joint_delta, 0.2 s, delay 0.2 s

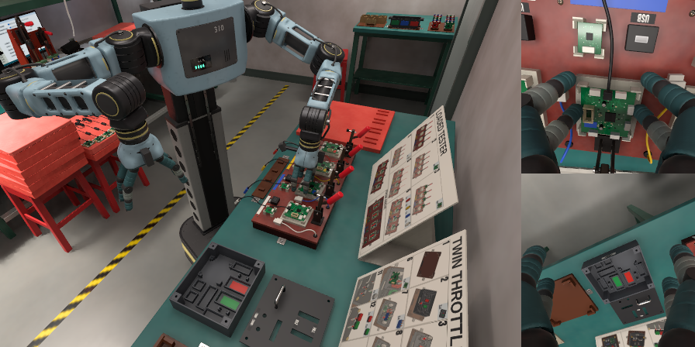R joints 79 79 -73 113 -89 97 123, 418 -360 258, 0 0 -100, 0 100 0, 112, tips 19 -66 131, 19 66 131, -19 66 131, -19 -66 131. L joints 64 26 -85 84 72 -77 -2, 478 62 62, -2 -10 -99, -49 87 -8, 59, tips 19 38 131, 19 -38 131, -19 -34 131, -19 34 131. Torso joints 758. Base. Camera 981 -472 707, -62 46 -64, 62 78 -5

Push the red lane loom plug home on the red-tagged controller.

L499503500502500501499501t500500500i500500500m500496500r500503500
